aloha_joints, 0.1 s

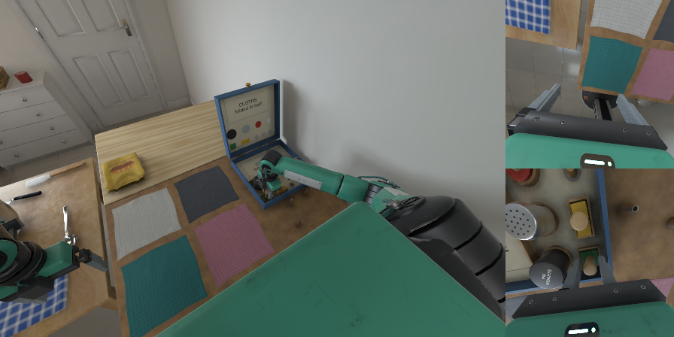R joints 20 46 -37 95 -131 85 -61, 515 -363 832, 0 1 -100, -100 0 0, 34. L joints 35 49 -37 132 68 -114 62, 418 254 1075, 0 0 -100, 1 -100 0, 110. Torso joints 788. Base. Head -31 49. Camera 121 -41 1576, 56 -34 -75, -52 -85 0
[0.613, 0.861, -0.650, 2.308, 1.182, -1.998, 1.086, 1.00, 0.349, 0.801, -0.649, 1.660, -2.294, 1.492, -1.065, 0.30, 0.788, 0.000, 0.000, 0.000, -0.548, 0.848]

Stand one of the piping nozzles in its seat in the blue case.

[0.614, 0.861, -0.649, 2.308, 1.184, -1.999, 1.086, 1.00, 0.335, 0.787, -0.621, 1.662, -2.309, 1.507, -1.077, 0.31, 0.787, 0.000, 0.000, 0.000, -0.548, 0.848]
